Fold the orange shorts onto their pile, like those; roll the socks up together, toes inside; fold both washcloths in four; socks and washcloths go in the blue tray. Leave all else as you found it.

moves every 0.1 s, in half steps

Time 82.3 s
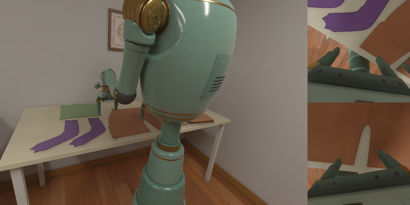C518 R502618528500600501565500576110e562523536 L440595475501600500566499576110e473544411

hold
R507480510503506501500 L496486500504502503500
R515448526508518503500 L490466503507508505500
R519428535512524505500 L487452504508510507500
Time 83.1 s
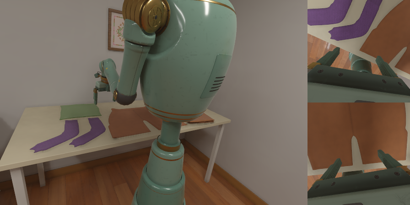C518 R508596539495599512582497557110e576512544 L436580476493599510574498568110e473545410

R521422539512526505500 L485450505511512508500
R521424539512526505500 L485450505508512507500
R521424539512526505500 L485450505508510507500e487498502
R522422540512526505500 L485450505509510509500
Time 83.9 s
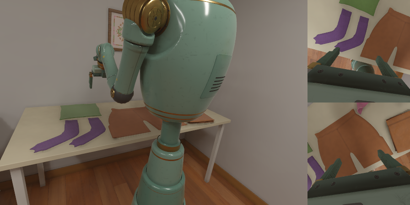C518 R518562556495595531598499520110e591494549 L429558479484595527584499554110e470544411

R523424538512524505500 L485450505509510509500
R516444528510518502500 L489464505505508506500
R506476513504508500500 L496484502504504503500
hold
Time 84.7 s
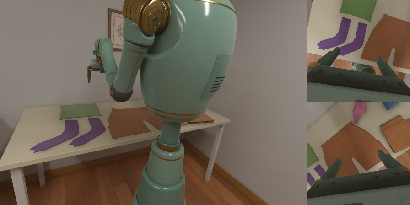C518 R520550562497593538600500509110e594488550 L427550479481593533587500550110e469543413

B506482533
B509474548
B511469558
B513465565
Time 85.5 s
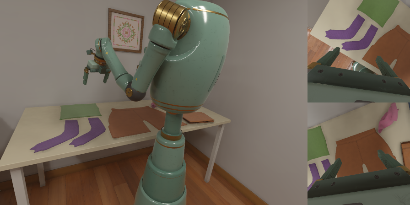C518 R484551578485593534591500541110e559488589 L423551469471593525566500575110e484543419

B505485527
hold
hold
hold
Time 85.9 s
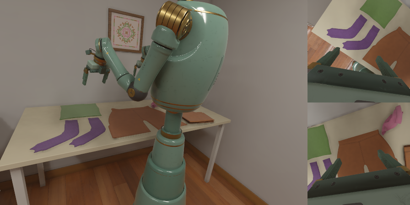C518 R480551579484593534590500544110e552488594 L422551468471593524563500577110e486543421

hold
hold
hold
hold
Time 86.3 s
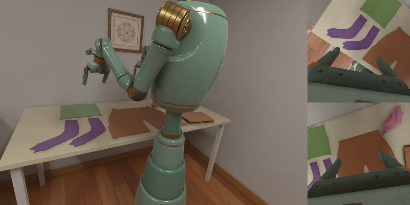C518 R480551579484593534590500544110e552488594 L422551468471593524563500577110e486543421

hold
hold
hold
hold
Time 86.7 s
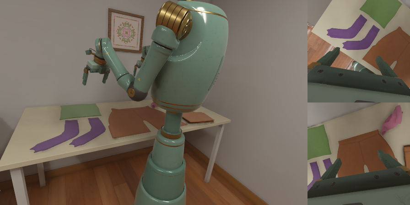C518 R480551579484593534590500544110e553488594 L422551468471593524563500577110e486543421

R500506500 L500506500
R502514499e502520499 L502514499e500516500
R501524497e502534499 L501526497e500530504
R500534500e500542500 L500534500e501538506
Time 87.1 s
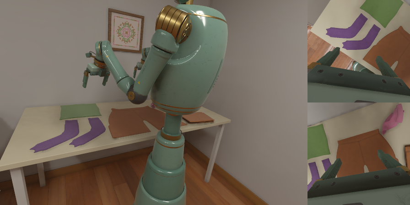C518 R480554578484593534590500544110e553492593 L423554468471593524563500577110e486546420

R498542501e500544500 L499540503e500540500
R500550500e500548500 L500550500e498544492
R502550499e500550500 L501552497e500546491
R501544497e500546500 L501544497e500544500
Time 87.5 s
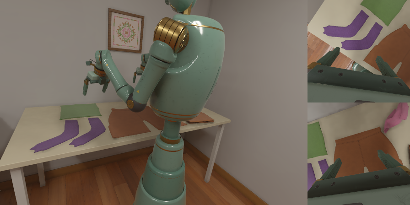C518 R480566579484593534590500544110e553502593 L422566468471593524563500577110e486555419

R499542498e498544501 L500544500e500544500
R500542500e498544501 L500544500e500544500
R500538500e501542502 L500540500e500542504
R500540500e501542502 L502540499e500542504
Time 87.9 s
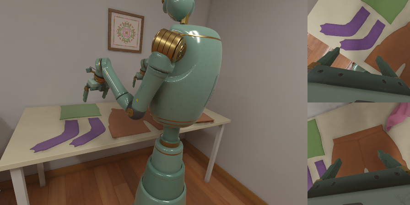C518 R480574578484593534590500544110e553512594 L422574468471593524563500577110e486565420

R500544500e498542501 L502542499e498542501
R500540500e498542501 L500540500e499542503
R500538500e499542503 L500540500e499542503
R502538499e499540503 L500538500e498542505
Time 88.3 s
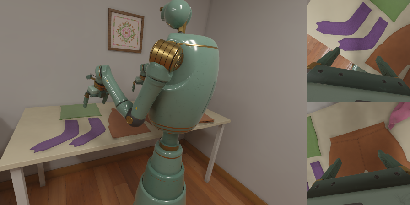C518 R480584578484593534590500544110e552521594 L422584468471593524563500577110e486574420

R502540499e499542503 L502540499e498544505
R500540500e499542503 L500540500e498544505
R501544502e498544501 L500544500e499544503
R501542502e499542503 L499542498e499544503
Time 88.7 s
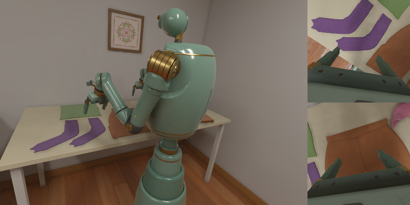C518 R480594579484593534590500544110e552531594 L422594468471593524563500577110e486584421

R502540499e497540504 L501540497e500544504
R501540497e497542504 L502542499e500544504
R500540500e497544504 L500542500e498544505
R500540500e497542504 L500540500e498544505
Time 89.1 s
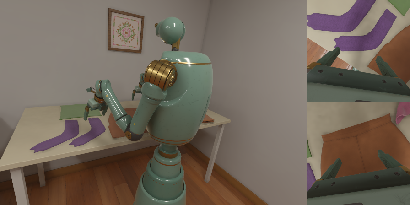C518 R480602579484593534590500544110e552540595 L422603468471593524563500577110e486594421

R500536500e497540504 L500536500e500542509
R502530499e497536504 L502528499e501540520
R502518499e499526503 L502518499e500530518
R500508500
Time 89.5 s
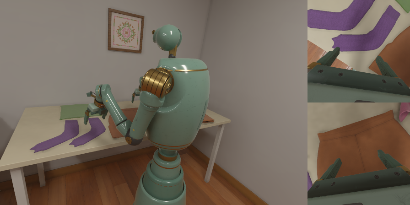C518 R480608579484593534590500544110e552547596 L422608468471593524563500577110e486603424

hold
hold
hold
R500500500
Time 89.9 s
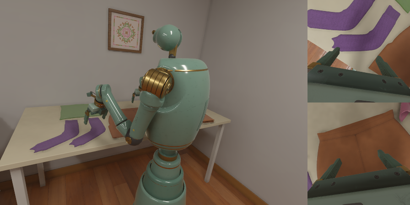C518 R480608578484593534590500544110e552547596 L422608468471593524563500577110e486603424

R500500500500500500489 L500500500500500500489
R477506503497500499500 L515508508496504497500
R445518505491498495484 L534518519489512492484e509502505
R426526508488498495500 L545526524488516488500e503502496
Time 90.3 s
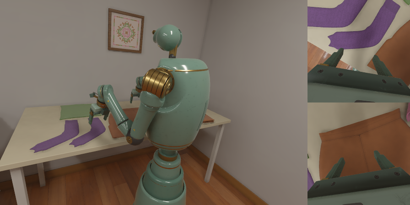C518 R475610579485594531590500544089e547551595 L426610470474594522567501575089e487603425

R424526508488498495489 L545528523488518488489e500502496
R428524507488498495500 L545526523488516490500e502502499
R429522506491498495500 L542520526489516492500e476498478
R430522508491498495489 L543522524488516490489e430490443
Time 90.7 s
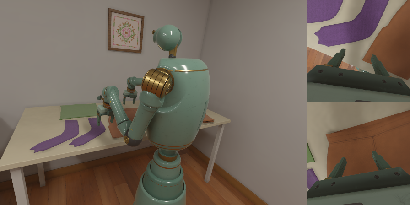C518 R458616581489597522589499545078e533560591 L436615475483597516576503565078e485603423

R426522508489498496500 L544524521488516488500e423484447
R423524507489498496489 L545528520487516486489e439480472
R422524509489498496500 L549524523488518486500e449478487
R422524509489498496489 L549522523489518487489e451476495
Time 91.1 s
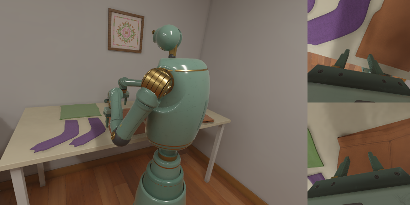C518 R442621583493599514589500547056e518565584 L446621480493600507583502555056e471599415

R422524509489498496500 L547524524488516488500e453474505
R438518506492498497500 L536520518490512489500e465478510
R470508502497500499500 L521508510496508493500
R494502501 L508500503
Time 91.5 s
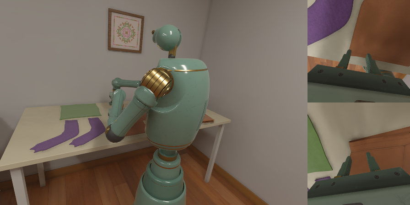C518 R429625584497600507588500547045e504565576 L454625483500600500588500547045e464595416

hold
hold
R499514503500500500500 L500512500e503502496
R497526504497500499500 L499526498500498500500e503504492
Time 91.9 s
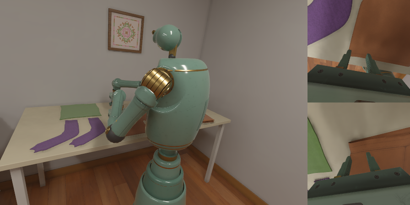C518 R429626584496600508588500547045e504566576 L454626483500600500588500547045e464595416

R499532503 L499532498e502502490
R499532503497500499500 L499532498e499500489
R498532505 L499532498e505504491
R497530504498500501500 L499530498
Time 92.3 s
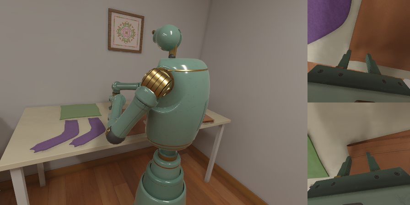C518 R429634585497600505588500547045e501567573 L453634483500600500588500548045e464596414

R498518501 L500518500
hold
hold
hold
R502506499499500498500 L502506499
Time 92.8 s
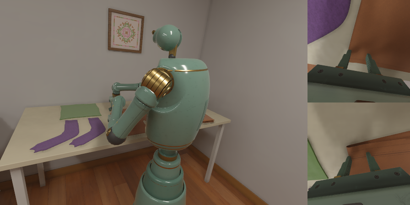C518 R428636585497600505588501547045e501568572 L453636483500600500588500548045e465597414

R502510499 L502510499
R502506499 L501508497
hold
hold
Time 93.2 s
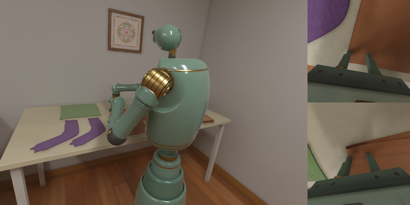C518 R429637585498600504588500547045e500568571 L453637483500600500588500548045e466597413

hold
R500504500 L500502500500502500500
R499508498 L501506502
hold
R502506499500498500500
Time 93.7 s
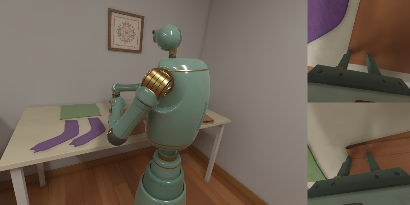C518 R429638585498600505588500547045e500568571 L453638483500600500588500547045e466597413

hold
R502506499500500500500
hold
L497506499
L497510499
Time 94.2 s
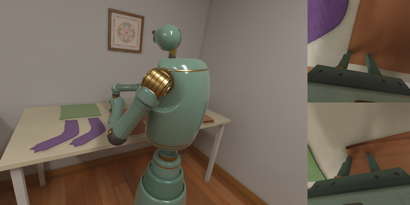C518 R429638585498600505588500548045e500568571 L453639483500600500588500547045e466597413

hold
hold
R500506500500500500494 L499506498500498500494
hold
